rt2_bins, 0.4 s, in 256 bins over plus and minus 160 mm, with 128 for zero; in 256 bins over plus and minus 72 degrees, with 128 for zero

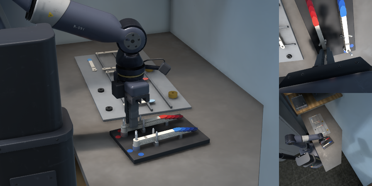R 27 -265 833, 0 0 -100, -99 -13 0, 11. Base. Camera -954 25 1402, 86 -27 -43, -31 -95 -1

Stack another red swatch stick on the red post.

0 128 128 127 129 128 128 195 128 128 128
